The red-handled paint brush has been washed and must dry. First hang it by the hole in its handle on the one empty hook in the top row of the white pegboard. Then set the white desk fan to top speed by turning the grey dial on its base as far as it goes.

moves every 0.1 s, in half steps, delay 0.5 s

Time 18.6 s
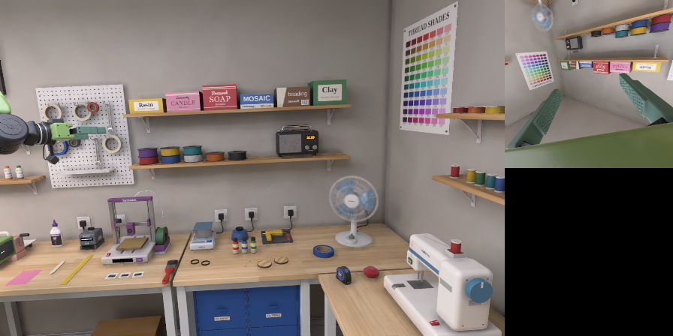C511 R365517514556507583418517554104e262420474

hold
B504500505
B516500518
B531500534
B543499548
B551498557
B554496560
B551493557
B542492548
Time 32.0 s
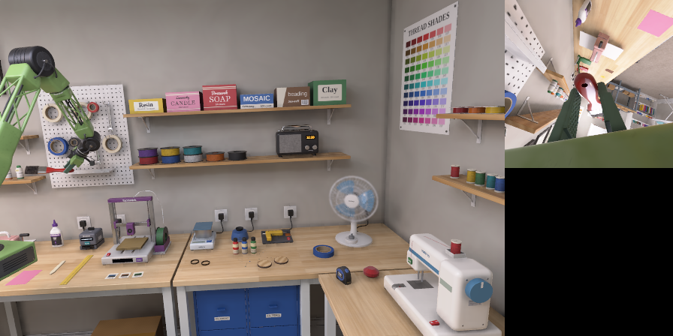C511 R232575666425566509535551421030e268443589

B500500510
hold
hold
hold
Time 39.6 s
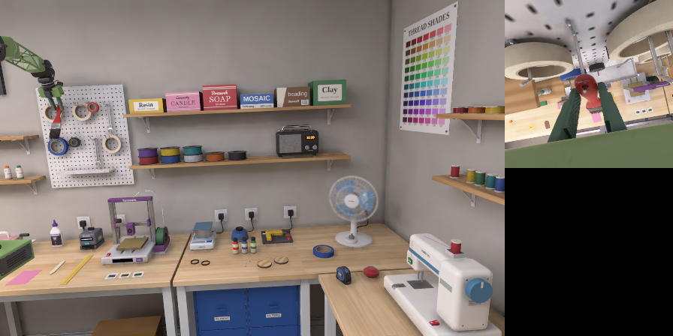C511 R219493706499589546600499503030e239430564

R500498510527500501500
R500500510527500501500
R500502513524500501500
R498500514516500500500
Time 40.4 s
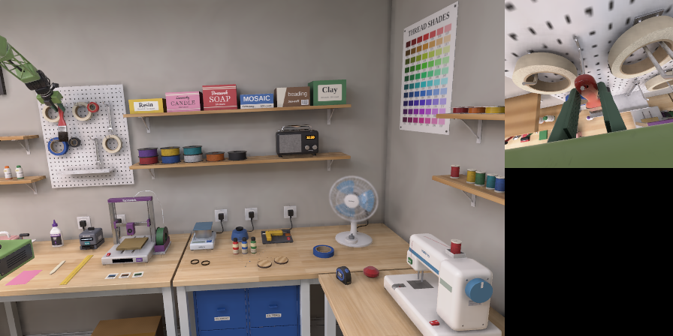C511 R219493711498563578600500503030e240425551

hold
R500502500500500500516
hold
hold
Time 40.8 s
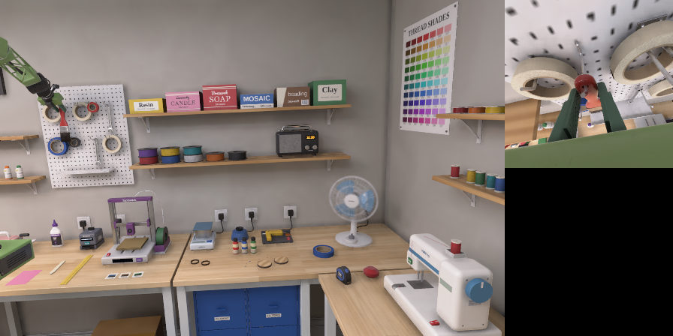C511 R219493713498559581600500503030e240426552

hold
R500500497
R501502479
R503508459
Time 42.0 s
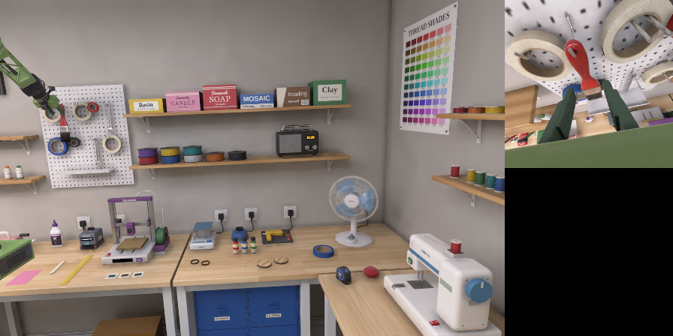C511 R222500697500560580600500501046e242422540

R545596464489512499500
R545596464490512500500
R545598464490512500500
R545598464490512500500
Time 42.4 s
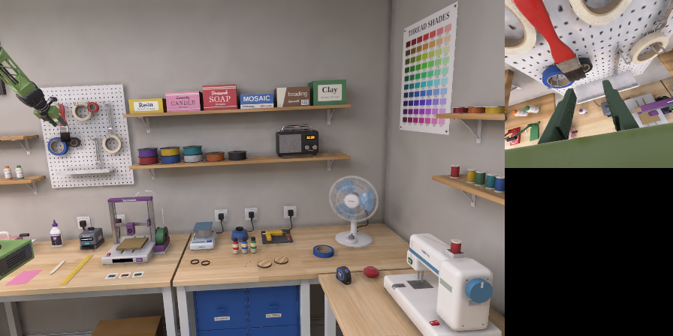C511 R230516688506564576600499494046e243421539

R547596462490512503500
R547596462490512503500
R544594465490510503500
R539586469489508506500
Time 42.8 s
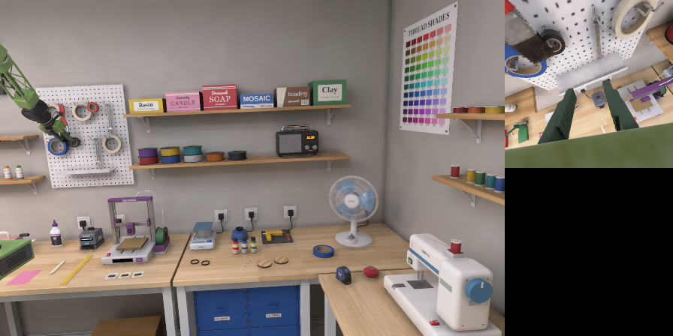C511 R241540679513570570599498484046e244423545

R530566473491508505500
R520544484494506502500
R508522491
R503506497
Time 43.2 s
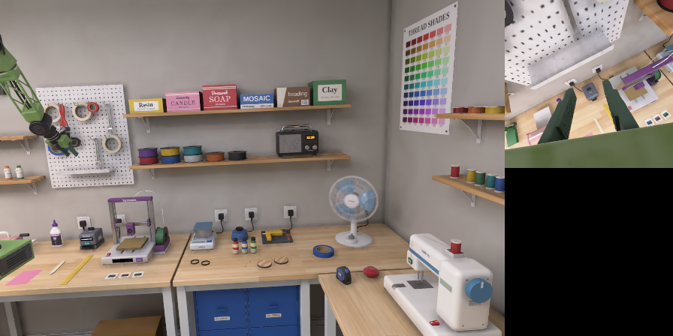C511 R251560672517576563597498476046e246426555

R502500499
hold
hold
hold
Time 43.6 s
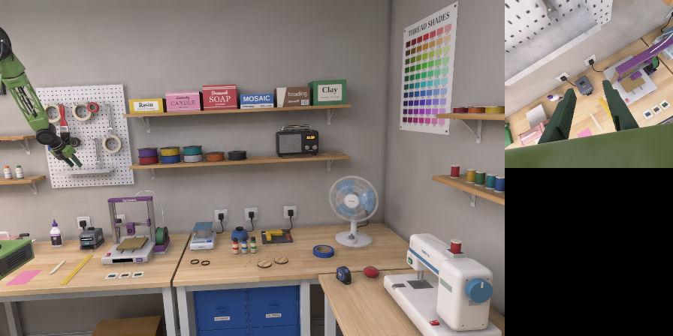C511 R255570668517579559596500472046e247428560

B500497497
B501491493
B501485488
R503500500 B501479483
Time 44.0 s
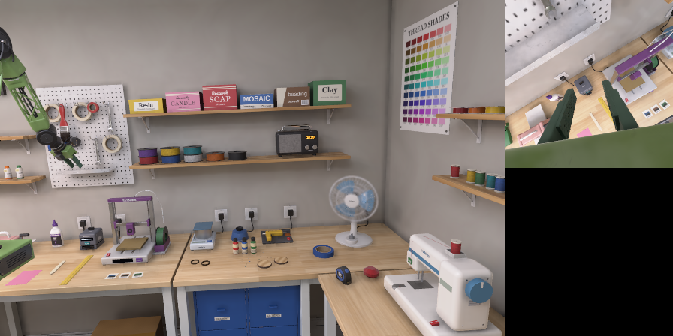C511 R256571668518579559596500472046e247428561

B502473478
B503466473
B504461469
B506456465
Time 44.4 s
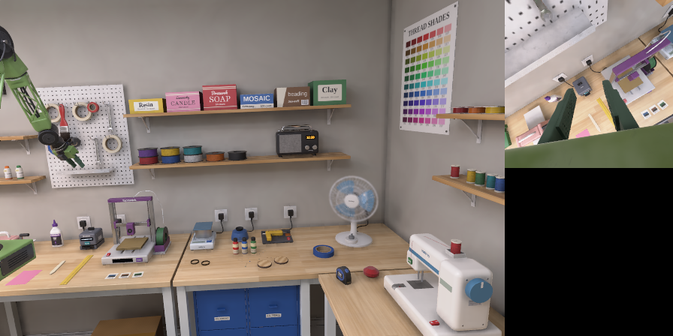C511 R260571668518579559596499471046e250428561

B508451461
B509446458
B512442455
B516439452
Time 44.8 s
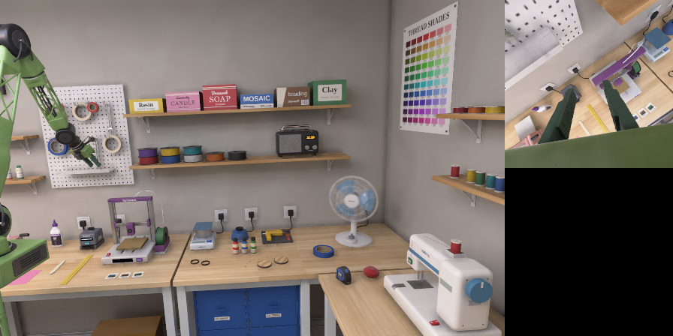C511 R287571667523579557593500464046e266428561

B518437450
B521435449
B524434447
B527433446
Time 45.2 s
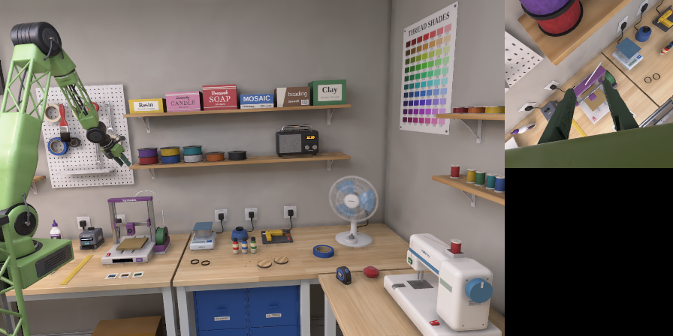C511 R331571663529579554588500453046e297428561

B531434446
B534436447
B535439447
B536442448
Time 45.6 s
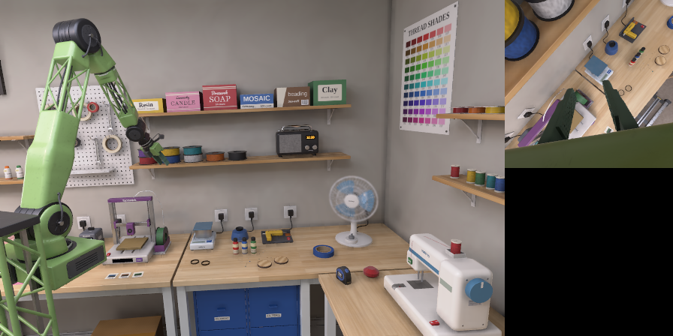C511 R387570655537579549580500440046e337428559

B537445450
B538449452
B537454454
B536458457
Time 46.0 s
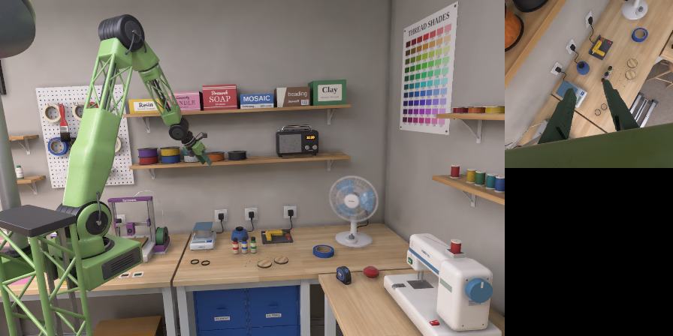C511 R446571642545579542569500428046e380428555

B534463461
B532468464
B529473468
B525477473
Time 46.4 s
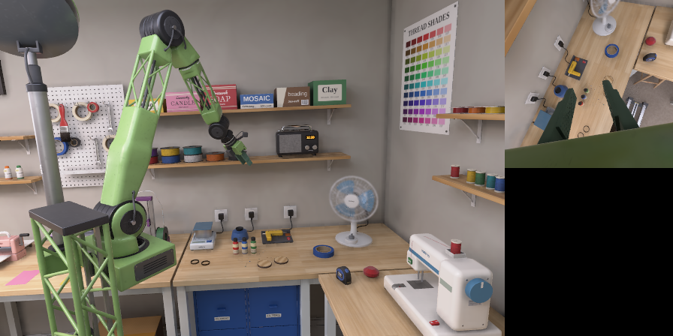C511 R498571626550579535557500418046e420428549

B521481478
B517486482
B513490486
B508494492
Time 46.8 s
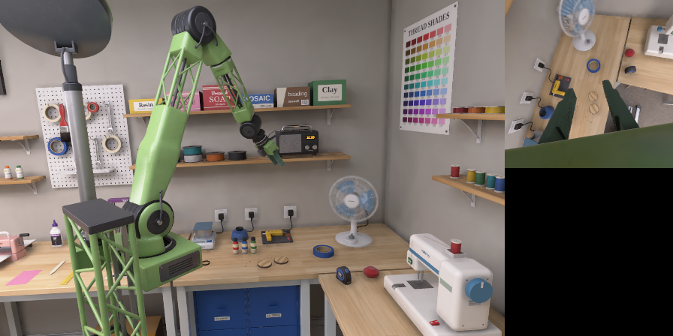C511 R535571612554579529547500412046e450428543

hold
hold
hold
hold
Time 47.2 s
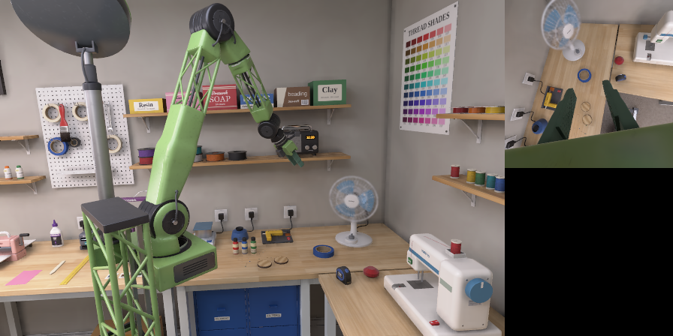C511 R554571603556579525542500409046e467428540

hold
hold
hold
hold
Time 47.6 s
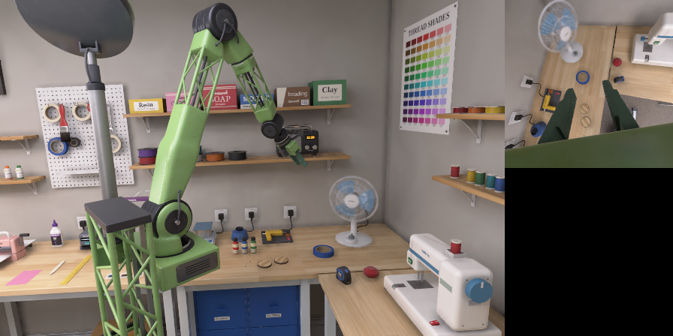C511 R556571602556579525541500409046e470428539

R512516506498496504497
R526534513496490508500
R545556521494484512500
R553568523494480514500
R555570525496478514500
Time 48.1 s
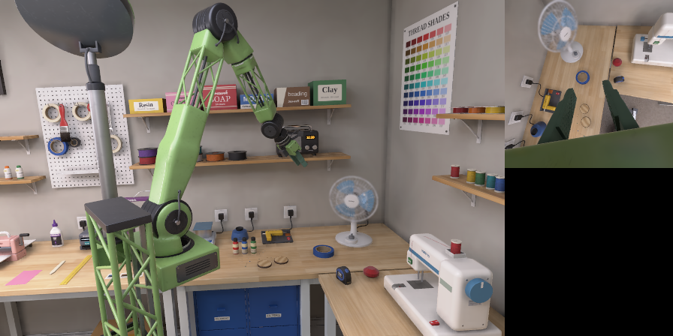C511 R557571602556579525541500409046e470428539

R551566523496480512500
R553564525498478512500
R559570530500476512500
R563576532502474512500
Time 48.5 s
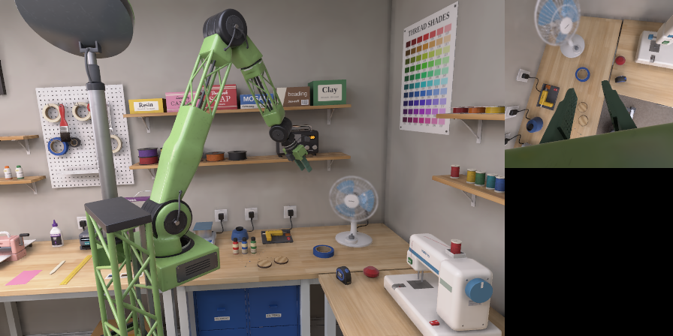C511 R564579605549583526549499413043e478432543

R563576532504472510500
R563574532506470508500
R565574532506472508500
R565574534508472506500
